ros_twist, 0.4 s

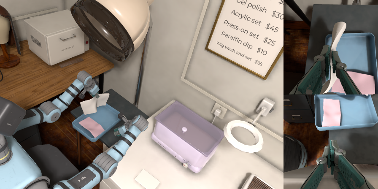R 541 -7 777, -1 57 -82, 100 0 -1, 0. L 639 278 788, 45 12 -88, 9 -99 -9, 4. Camera -64 -542 1780, 62 43 -66, 66 -74 14

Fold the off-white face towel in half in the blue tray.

right_twist: {linear: {x: 0.000, y: 0.000, z: 0.000}, angular: {x: 0.00, y: 0.00, z: 0.00}}
right_gripper: {position: 0.000}
left_twist: {linear: {x: 0.001, y: 0.002, z: -0.001}, angular: {x: 0.00, y: 0.00, z: 0.00}}
left_gripper: {position: 0.000}
